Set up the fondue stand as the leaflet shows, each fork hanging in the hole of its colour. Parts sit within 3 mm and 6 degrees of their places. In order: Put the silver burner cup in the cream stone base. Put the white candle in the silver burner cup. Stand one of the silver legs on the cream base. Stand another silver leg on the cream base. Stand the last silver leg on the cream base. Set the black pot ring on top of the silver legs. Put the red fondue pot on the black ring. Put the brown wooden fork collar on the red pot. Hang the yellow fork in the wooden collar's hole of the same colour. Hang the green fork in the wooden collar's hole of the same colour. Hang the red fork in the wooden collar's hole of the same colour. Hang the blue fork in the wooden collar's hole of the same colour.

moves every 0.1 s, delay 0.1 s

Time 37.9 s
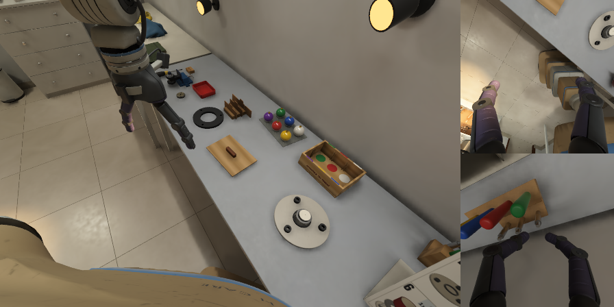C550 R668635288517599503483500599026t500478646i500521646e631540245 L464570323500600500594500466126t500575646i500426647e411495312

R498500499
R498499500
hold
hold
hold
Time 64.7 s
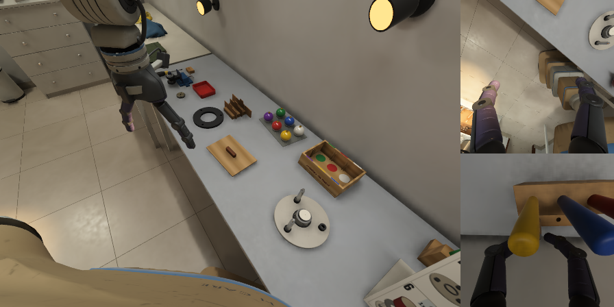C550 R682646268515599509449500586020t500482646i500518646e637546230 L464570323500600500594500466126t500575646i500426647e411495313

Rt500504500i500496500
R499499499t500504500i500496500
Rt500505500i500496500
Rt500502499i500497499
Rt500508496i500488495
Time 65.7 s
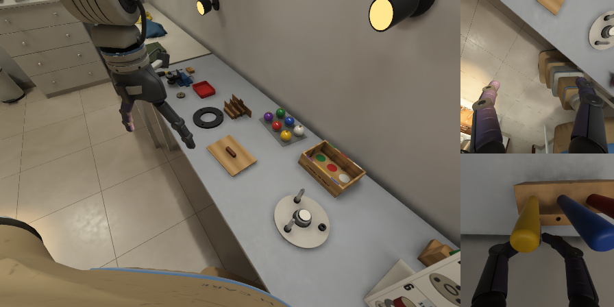C550 R682644268515598509449500586009t500488645i500513646e637546229 L464570323500600500594500466126t500575646i500426647e411495313

R498449499500496500500
R498443499500494500500
R498441499500493500500
R498441499500493500500e499471495
R497442500499493500500
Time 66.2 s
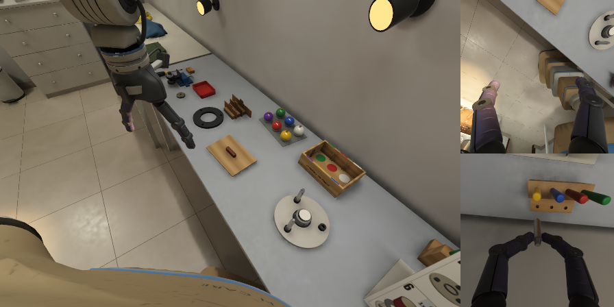C550 R682617268514598511442500581009t500488645i500513646e640533220 L464570323500600500594500466126t500575646i500426647e411495313

R494443501499492500500
R487443504500491500500
R480445508500489500500
R471452512499488500500
R462459516499488501500
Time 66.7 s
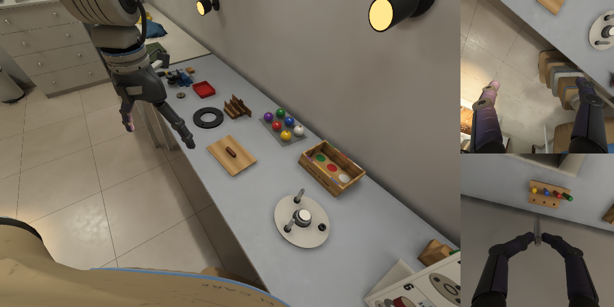C550 R677590270513598513429500571009t500488645i500513646e639520217 L464570323500600500594500466126t500575646i500426647e411495313

R455470519499488501500
R451479520500488500500e492478506
R448488522500488500500e492482509
R448494522500490501500e493487513
R447497522500490501500
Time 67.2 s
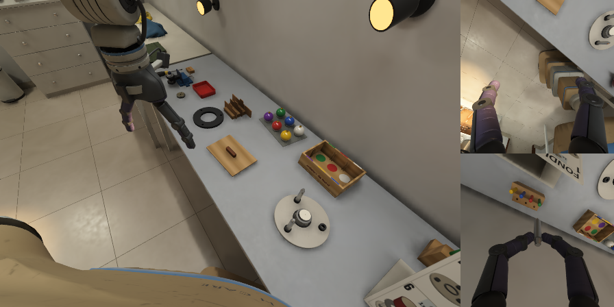C550 R654578281510598515416501554009t500488645i500513646e635508218 L464569323500600500594500466126t500575646i500426647e412495313

R447498523500490501500e491489520
R446498523500490501500e488485523
R447499523500490501500e486486526
R446501523500490501500e486490528
R447505522500490501500e486495530
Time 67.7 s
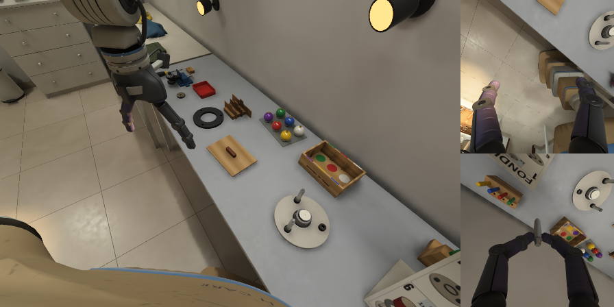C550 R627579293508598516408501539009t500488645i500513646e630502228 L464570323500600500594500466126t500575646i500426647e412495313

R450512522500489501500e486500532
R454521520500488501500
R460531517501488501500
R467539514501488501500
R475547510501489501500
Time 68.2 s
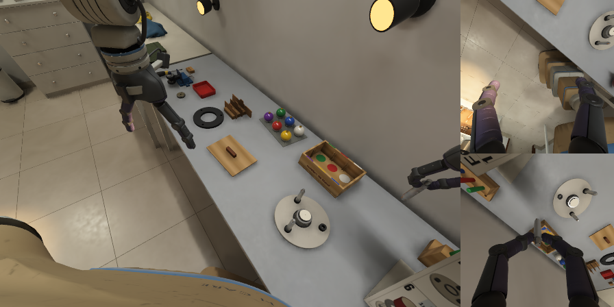C550 R604589303504598517402501519009t500488645i500513646e624503243 L464570323500600500594500466126t500575646i500426647e412495312

R484551506501490501500
R492554502501492501500
R497554500501493500500
R500551499501494500500
R501545499500495500500e501535508
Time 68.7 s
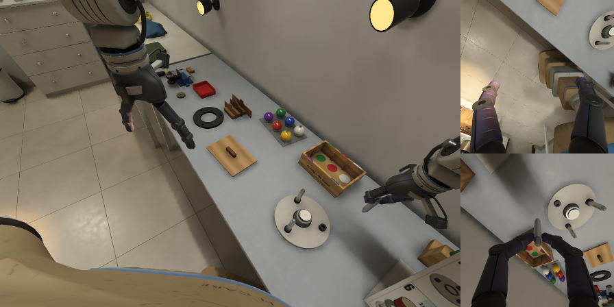C550 R598614306501599517400500505009t500488645i500513646e623518254 L464570323500600500594500466126t500575646i500426647e412495312

R501533498500497500500
R501519498
R500508499
R500502499
hold
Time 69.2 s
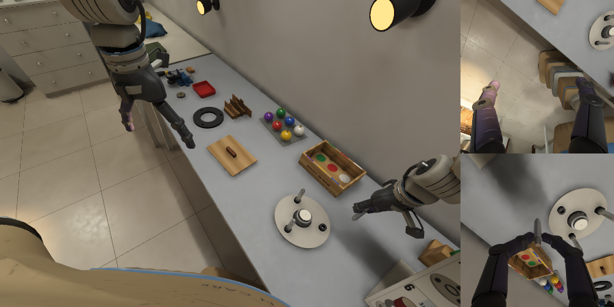C550 R598629306500599517400500500009t500488645i500513646e623529256 L464569323500600500594500466126t500575646i500426647e412495312

hold
hold
hold
R501499498
hold
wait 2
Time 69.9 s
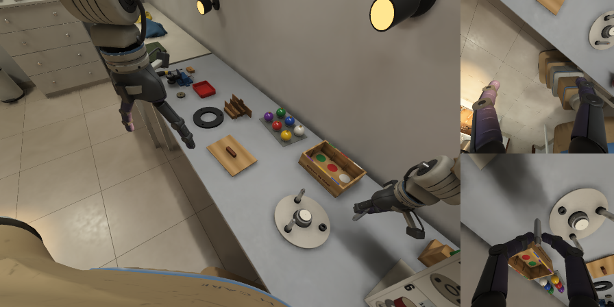C550 R598630306500599517400500500009t500488645i500513646e623529256 L464569323500600500594500466126t500575646i500426647e412495312

B501503497
B503510489
R499498500 B507521478
B512533465
B516543454
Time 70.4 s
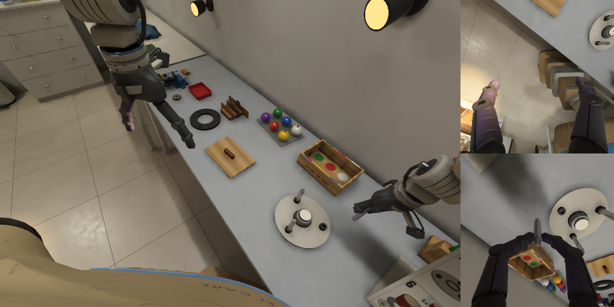C550 R598630307500598517400500500009t500488645i500513646e623529258 L464569323500600500594500466126t500575646i500426647e411495311

B519551445
B522557439
B524561434
B526564430
B525562433
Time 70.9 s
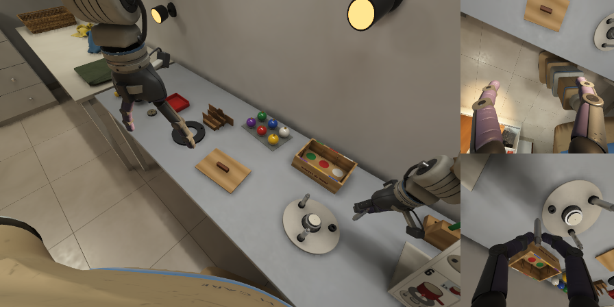C550 R599630306500599517400500500009t500488645i500513646e625529258 L464569323500600500594500466126t500575646i500426647e413495309

B524562434
B521556440
B519550446
B516542454
B512532466
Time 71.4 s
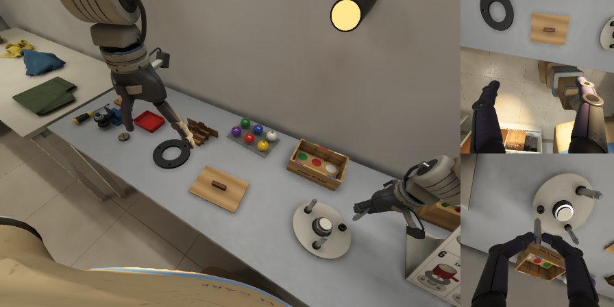C550 R599629306500599517400500500009t500488645i500513646e625529256 L464570323500600500594500466126t500575646i500426647e413495309

B507521478
B503510489
hold
hold
hold
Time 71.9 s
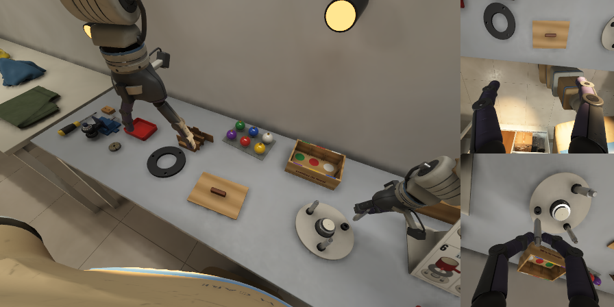C550 R599629306500598517400500500009t500488645i500513646e624529256 L464569322500600500594500466126t500575646i500426647e412495312

hold
R498503500
R499508499
R499516499
R500521499500499500500
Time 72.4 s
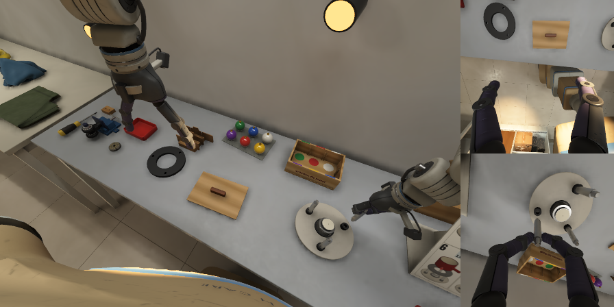C550 R598631306500599517400500500009t500488645i500513646e623531257 L464570323500600500594500466126t500575646i500426647e412495312

R500517498
R500510499
R499504499e501509498
R499502499e502509497
hold
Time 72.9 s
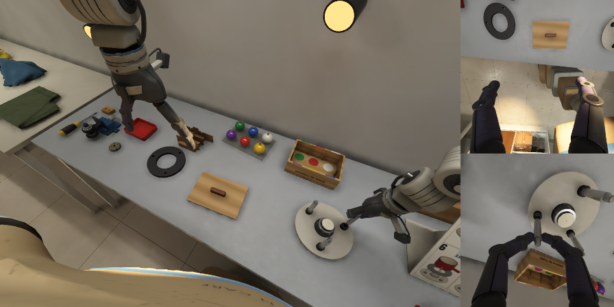C550 R598640306500599517400500499009t500488645i500513646e622537258 L464570323500600500594500466126t500575646i500426647e412496312

hold
R500498499
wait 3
R500499499
R500502498501500501500
R500504498
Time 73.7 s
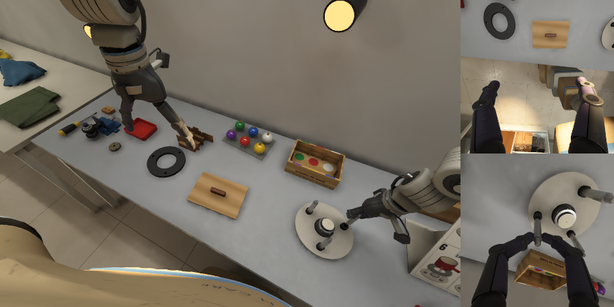C550 R598640306500599517400500499009t500488645i500513646e622538257 L464570323500600500594500466126t500575646i500426647e412495312

R500504498
R500504499
R500504499
R499504499
R499504499
